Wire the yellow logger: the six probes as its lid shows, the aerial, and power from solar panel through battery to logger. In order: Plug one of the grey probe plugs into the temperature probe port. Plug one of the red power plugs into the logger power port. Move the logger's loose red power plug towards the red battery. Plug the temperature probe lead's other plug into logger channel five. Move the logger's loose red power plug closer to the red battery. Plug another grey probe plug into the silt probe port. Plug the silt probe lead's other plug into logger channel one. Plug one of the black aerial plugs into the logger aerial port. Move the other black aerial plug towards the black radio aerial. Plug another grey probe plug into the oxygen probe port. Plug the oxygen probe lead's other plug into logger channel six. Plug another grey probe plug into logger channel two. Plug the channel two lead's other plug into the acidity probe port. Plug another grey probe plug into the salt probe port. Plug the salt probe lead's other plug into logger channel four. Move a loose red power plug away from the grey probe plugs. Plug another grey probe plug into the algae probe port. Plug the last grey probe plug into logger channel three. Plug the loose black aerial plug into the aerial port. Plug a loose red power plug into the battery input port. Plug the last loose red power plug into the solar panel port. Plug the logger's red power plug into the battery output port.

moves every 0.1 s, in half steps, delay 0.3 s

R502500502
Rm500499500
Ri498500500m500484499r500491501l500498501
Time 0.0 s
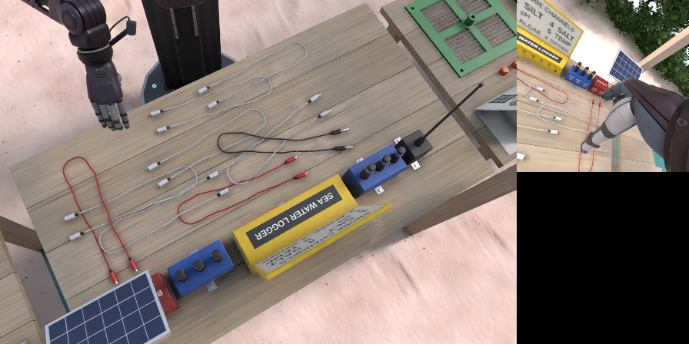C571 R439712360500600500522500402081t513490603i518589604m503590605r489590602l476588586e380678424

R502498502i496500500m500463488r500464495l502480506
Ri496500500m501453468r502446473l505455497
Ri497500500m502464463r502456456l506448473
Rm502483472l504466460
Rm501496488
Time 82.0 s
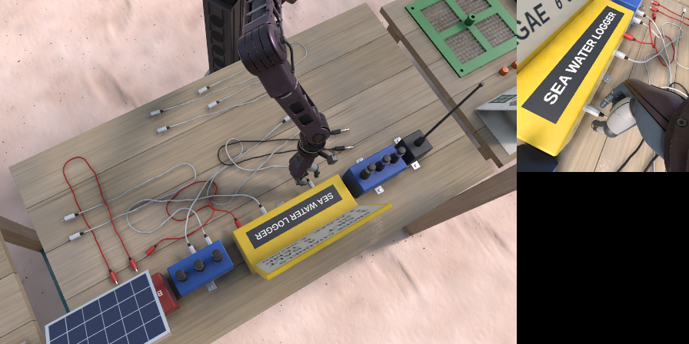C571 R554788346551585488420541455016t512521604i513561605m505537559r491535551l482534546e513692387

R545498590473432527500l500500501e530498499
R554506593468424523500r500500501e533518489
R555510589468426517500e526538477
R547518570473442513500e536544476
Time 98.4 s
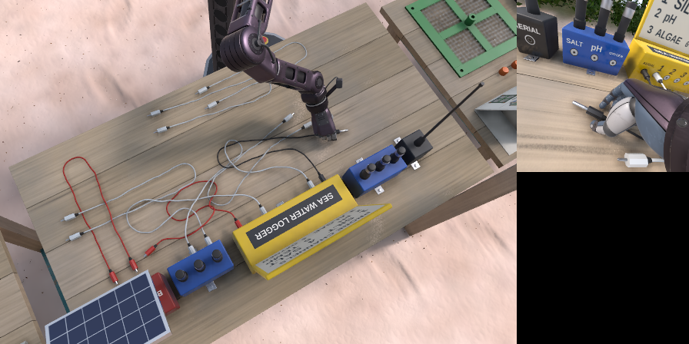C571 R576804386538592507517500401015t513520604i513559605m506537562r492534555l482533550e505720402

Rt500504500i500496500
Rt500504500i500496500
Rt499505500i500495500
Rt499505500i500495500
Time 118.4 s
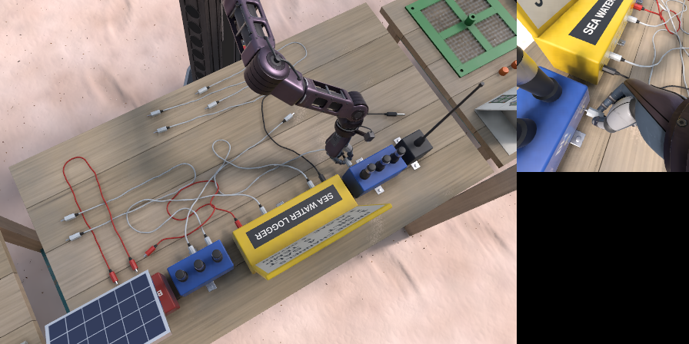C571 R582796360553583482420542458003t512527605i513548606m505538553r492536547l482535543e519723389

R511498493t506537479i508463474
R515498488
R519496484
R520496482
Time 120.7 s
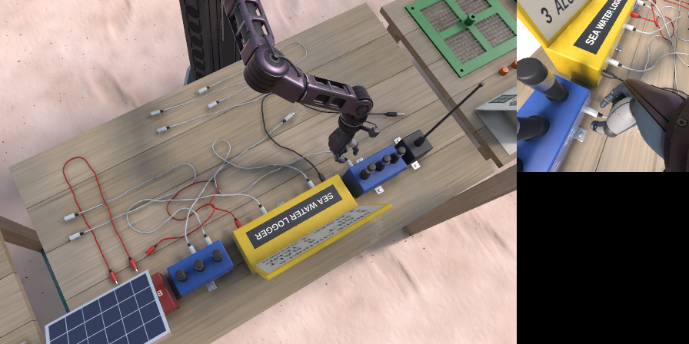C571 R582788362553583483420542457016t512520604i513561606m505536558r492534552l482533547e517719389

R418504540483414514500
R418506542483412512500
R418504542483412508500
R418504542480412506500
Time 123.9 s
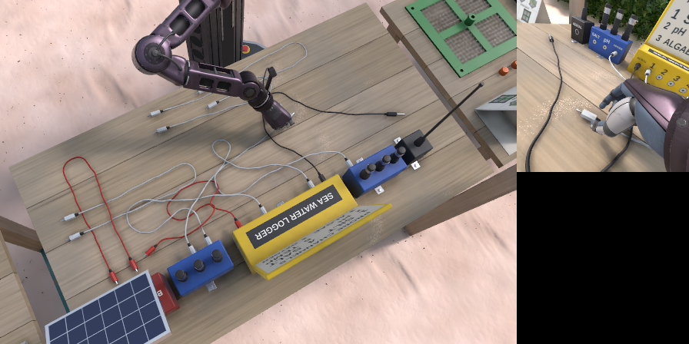C571 R539800396528592525566500425015t513520604i513559606m505536562r492534555l482533550e448734406

Rt500504500i500494500
R500504500500500500500t500506500i501493500e502496498
Rt500506500i501494500e504492496
Ri501493500m500500501
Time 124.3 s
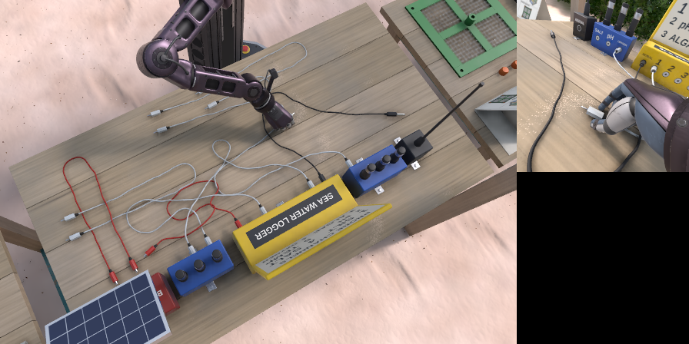C571 R540804397529592525566500425010t513522605i513554606m505536562r492534555l482533550e452733402

R502504500t499507499i500493499
Rt500508497i501493497
Rt501517494i503485493m500500498r500500498l500500498
Rt502525490i505478489m500500497
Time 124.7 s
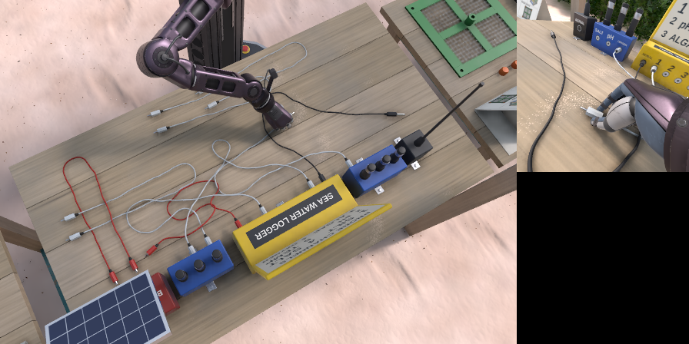C571 R540804397529592526566500425005t513525605i513549606m505536562r492534555l482533550e453732402

R502502500t502526489i504477488r500500497l501500498
R502498500i504478489m500500497l501500498
R502492500m500500497r500500498
R502478502t501521492i504480491r500500498l500500498
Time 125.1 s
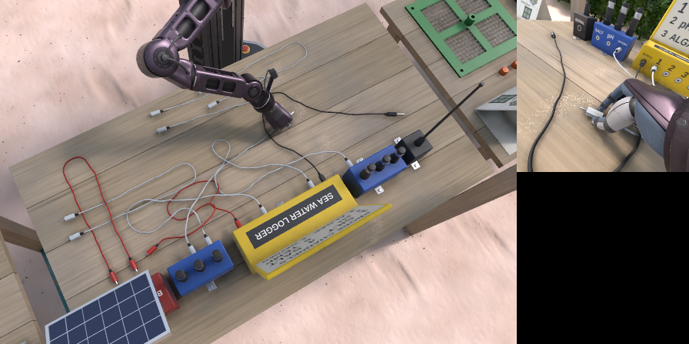C571 R540804397529592526566500425003t514526605i514547605m505536560r492534554l482533549e453732402

R500462502t500514496i502487495m500500497r500500498l500500498
R500442500t501512497i502489496r500500498
R497430494500504500500m500500497r500500498l500500498
R488436477504518504500r499500498
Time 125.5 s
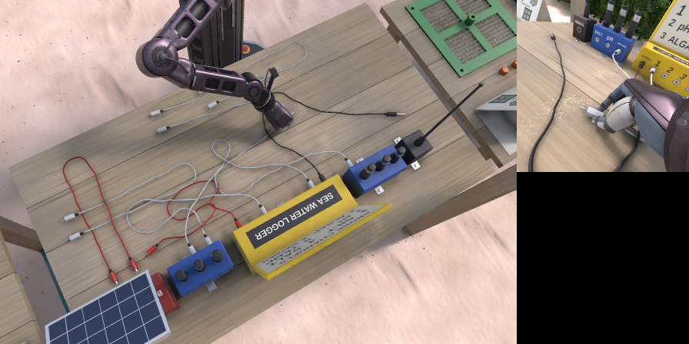C571 R540802397529592526566500425002t513527604i513547605m505536557r492534551l483533546e452731402

R476450458507536505500m500500498l500501499
R461470430511556507500t501514495i502487495m500501498r500501499l500501499
R449486411515572507500t502516494i503485494r500501499e489506513
R441498397519582506500t501513496i502489496m500501499l500501499e493508507
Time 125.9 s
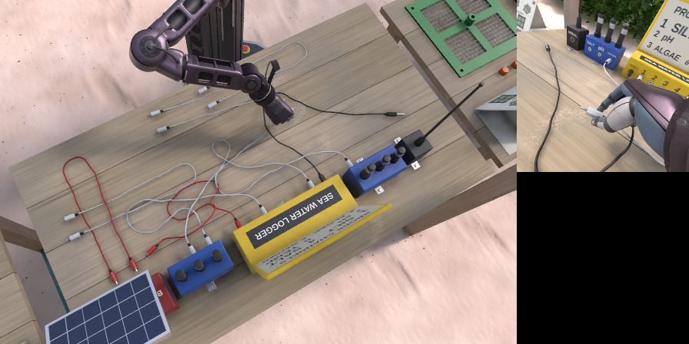C571 R538789394529592525561502420003t513526605i514548606m506537554r492533549l482533544e447730406

R439500396521586506500t502515495i502486494r500501499e502506498
R439500396520584504500t502517495i501483493e509504491
R442500399518582500500t503519493i502481491r500501499l500501500e515502486
R442502403518578496500t503521492i502479490
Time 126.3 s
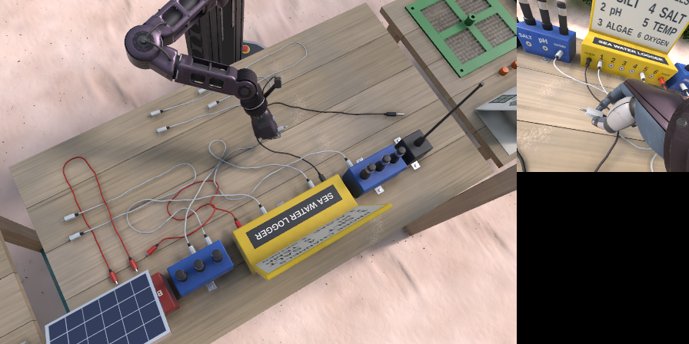C571 R529787376536591519517514402003t513527605i515548606m506538553r492534548l482534543e444730409

R444504407516576494500t504523491i500477488r499501499
R447504409516574494500t505524490i502476488
R449502411513574493500
R451504412511570491500i504477489
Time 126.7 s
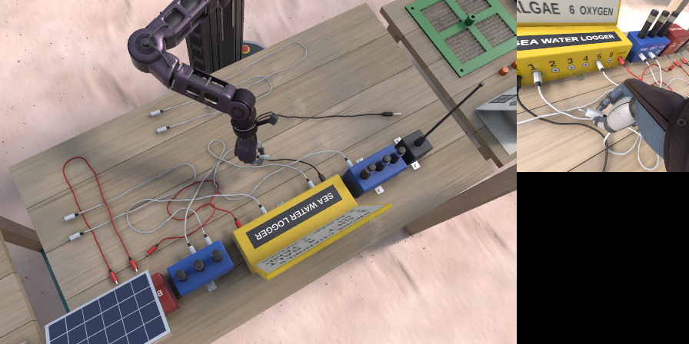C571 R517787356545589510465528411003t512527605i515548606m506538553r492535547l482535543e447731407

R458508420509564491500
R473514432505548491500
R489520449504530496500
R502526464500514498500
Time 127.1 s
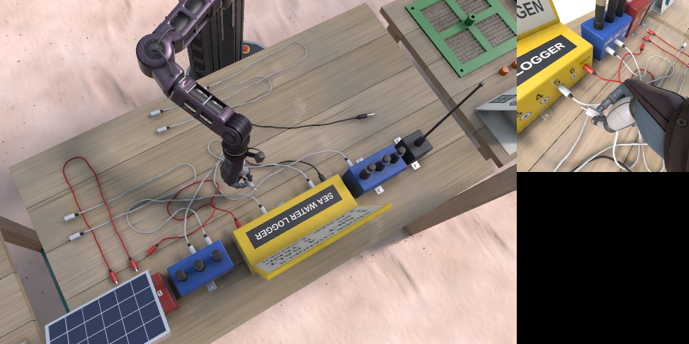C571 R507788338552586494430538440003t514528605i514548606m506538553r491536547l482535543e452729402

R511528473t503521492i504478489
R512524481t501514495i502484493
R511516489t501510497i502488495
R506508495
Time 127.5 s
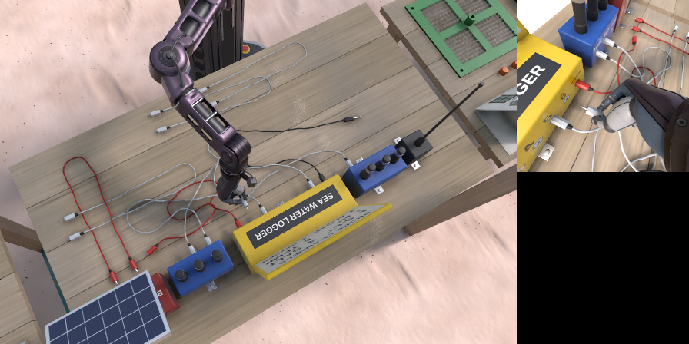C571 R505792328553584487421542456002t514528604i514548606m506538553r491536547l482535543e460728397

Ri502488496
R500498502t501512497
hold
hold
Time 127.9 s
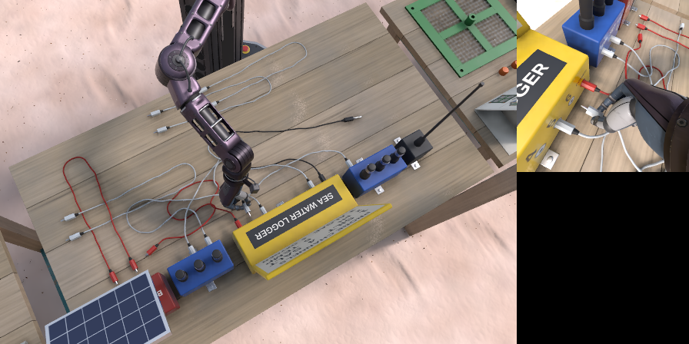C571 R507795325552584486421542456004t514526605i514548605m506538553r491536547l482535543e464728395

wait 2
R500498504
hold
Rt500512496
hold
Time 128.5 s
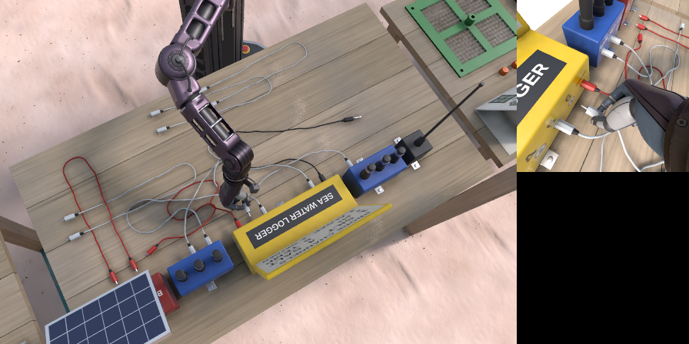C571 R507795325552584486421542455004t514527605i513548606m506538553r491536547l482535543e464728395

R500498502
hold
R503498494502496500500
R508502481502490502500
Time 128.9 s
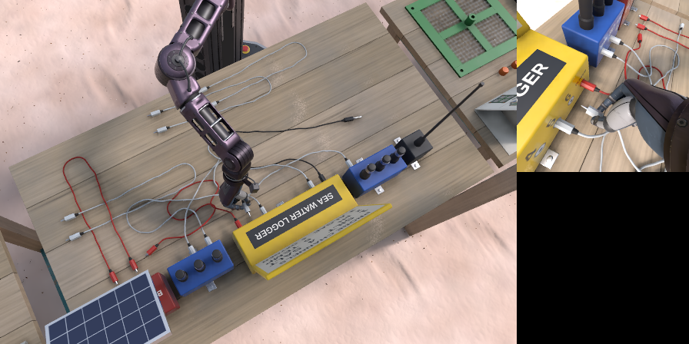C571 R507795325553584486421542455004t514527605i513548606m506538553r491536547l482535543e464728395

R512504477502488502500
R510504481
R507500489
R505498493t499511497i502487495
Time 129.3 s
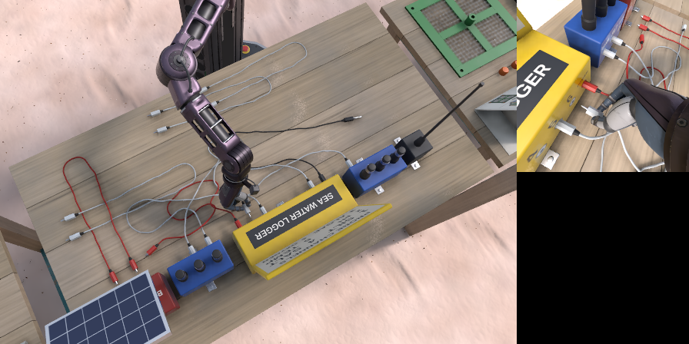C571 R507795324553584488422542454004t514527605i513548606m506538553r491536547l482535543e466728394

R505498493
R507498491
hold
hold
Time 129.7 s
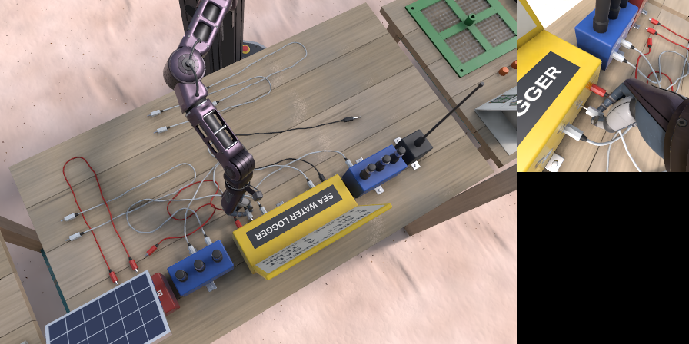C571 R509796321553584491424542451004t514527605i513548606m506538553r491536547l482535543e470728392

R504498500t502514495i503485494
Rt502517494i503483493
Rt502519493i504481491
Rt502521492i504479490
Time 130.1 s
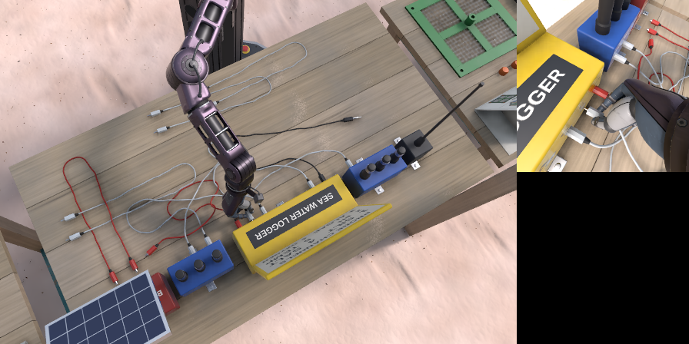C571 R509796319553585490423542452004t513526605i513548606m506538553r491536547l482535543e471728392

Rt503527488i505473485
R508498497t505536481i508465477
R511498493t505536480i508464476
R517498488t505537480i508464475
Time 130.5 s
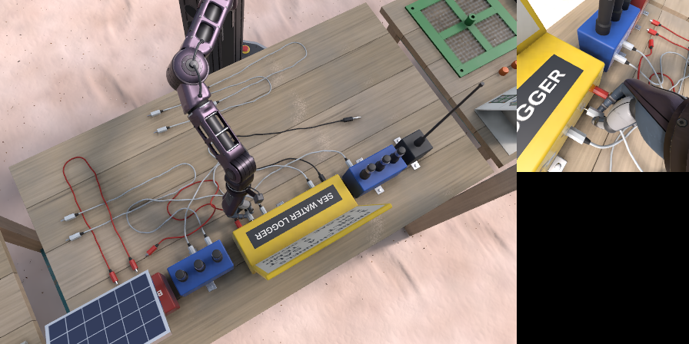C571 R509796319553585490423542452003t513527605i513548605m506538553r491536547l482535543e472728391

R521498486t506536480
R524498483e533496489
R526498483e533492489
R523498488e525494493
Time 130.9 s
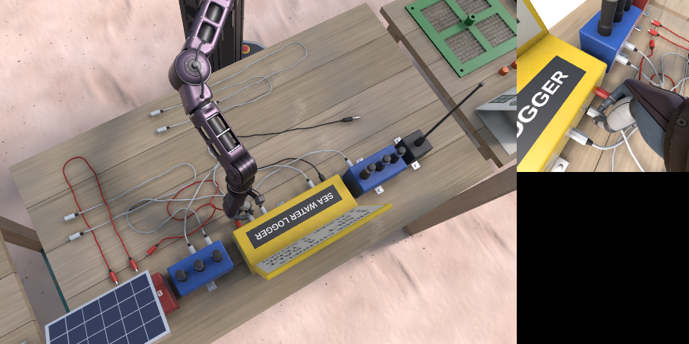C571 R510796318552585491423542452002t511528604i513548606m506538553r491536547l482535543e473728391

Re514502499
Rt511534481
hold
Ri509462474
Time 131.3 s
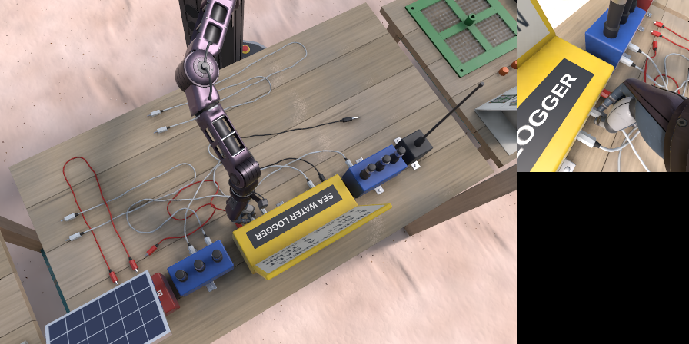C571 R512796316552585491423542452001t509529604i513549606m506538553r491536547l482535543e478727389

R510498499t506519493i504478490
R502498502500500500500t499500500i500499500
R500498504t500498500i500502500
Rt500496500i499504500
R501492506t502491500i500509499m500500502r500500501l500500501
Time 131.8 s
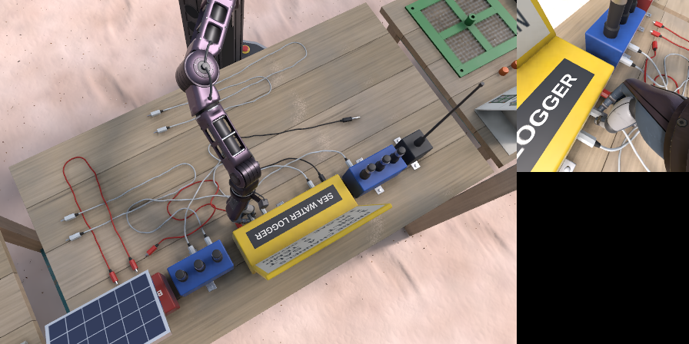C571 R512796316552585491423542452002t509529604i513549606m506538553r491536547l482535543e478728389

R497480510t503492500i500509499m500497504r501497503l501498504
R490464521t503495500i500506499m500500505r500498505l500499503
R485448536500502500500i500501500m500500505r500499503l501498504
R480444558498512502500m500500505r500500502l500499503
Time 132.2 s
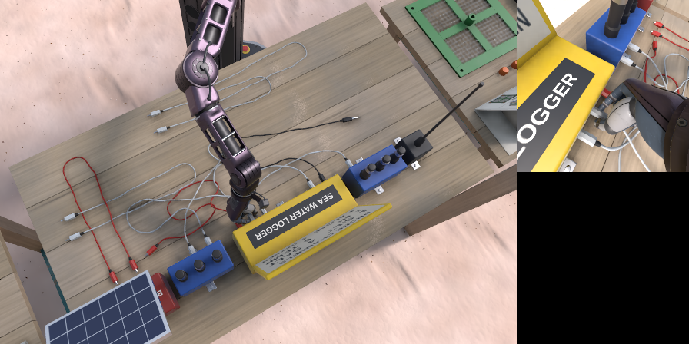C571 R512795316552585491423542452009t509525604i513555606m506538553r491536547l481535543e477727390

R478456585497526506500m500500504r500501503l501499503
R482472586497532508500t501500501i500499500m500500502
R490486565497526506500m500500502r500501503
R496496543498518504500r500500502l500500501
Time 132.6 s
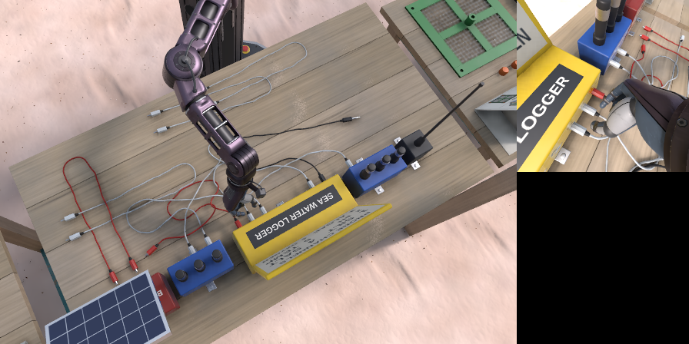C571 R509787322551585489421542454016t512520604i513560605m506537559r491534551l482533548e466727394

R499502532500514504500
R497502530500514504500r500499501
R497500532500514504500
R497502532500514504500
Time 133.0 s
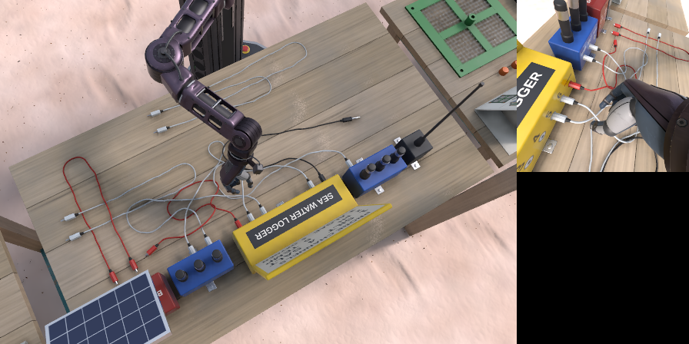C571 R506783335545587478413537468015t512520605i513559605m506536562r492535555l482533550e458728398

R499502532500514504500
R499500530498514504500
R497500532498514504500
R496500541499518506500e510460497
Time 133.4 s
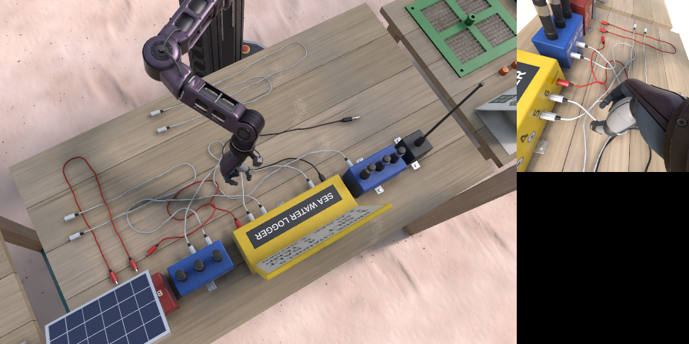C571 R505784341540588474409535476015t512520605i513559605m506536562r492534556l482533550e456726399

R495500549501522506500e518440496
R495502553501524508500e522438496
R497500553499524508500e524446496
R497502555499524508500e526454495
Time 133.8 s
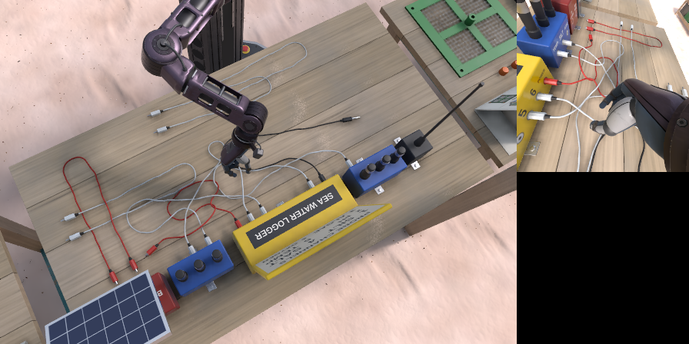C571 R504784347535588469406532486015t512520605i513559605m506536562r492534556l482533550e457719399

R494502577501536510500e540442494
R489502608503552514500e561438490
R487502630504562518500e575436488
R487502636506564518500e586440491
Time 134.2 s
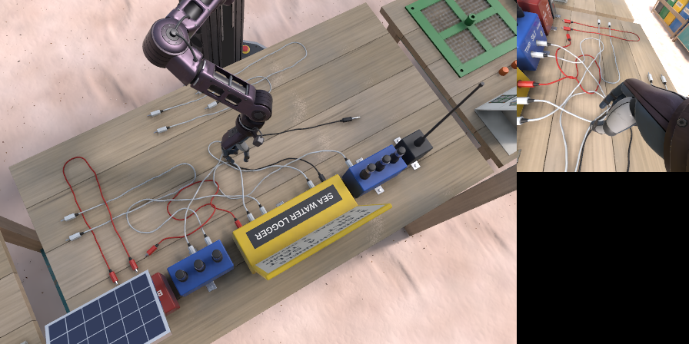C571 R503784357525590463404527501015t512520605i513559605m506536562r492534556l482533550e462709398

R485504636508566517500e596440496
R485504634510568517500e599446500
R483504630512566515500e583464502
R484506626513564513500e544490498
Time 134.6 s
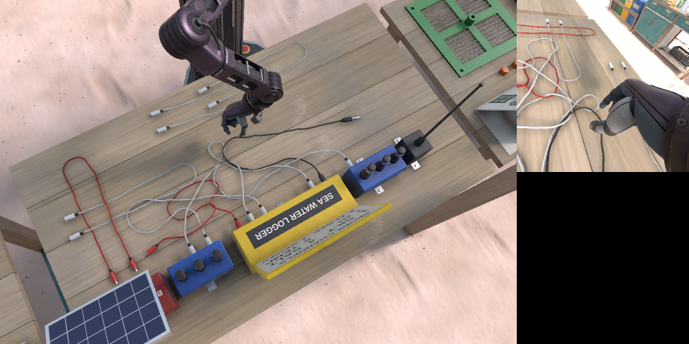C571 R500785379501591460409517537015t512520605i513559605m506536562r492534556l482533550e475696396

R482514602511554509500
R479524574511542507500
R482528540506524503500
R487524515504510502500
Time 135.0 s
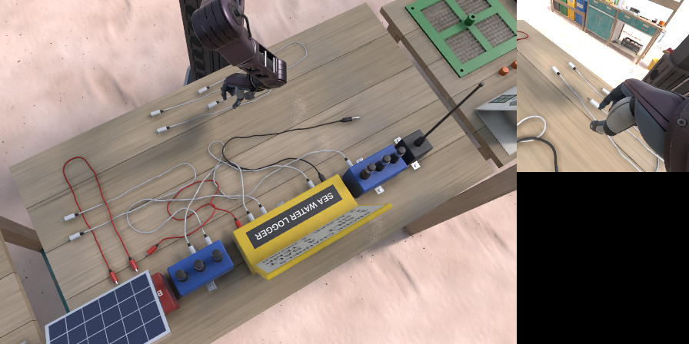C571 R496786405476592470431506573015t512520605i513559605m506536562r492534556l482533550e491689396

R494516503
hold
hold
hold
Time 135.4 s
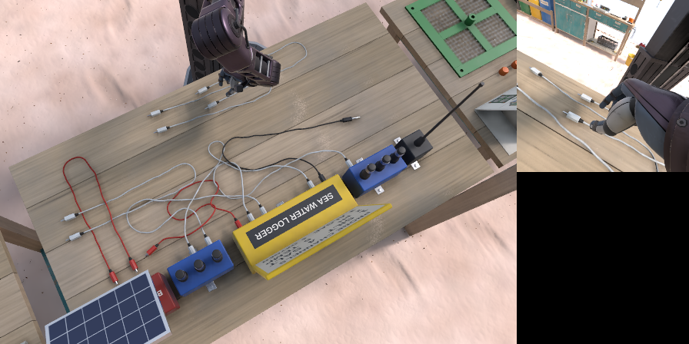C571 R492790415468593480447500585015t512520605i513559605m506536562r492534556l482533550e490694394

R493508495
R485520489
R472534485
R468540481498500498500
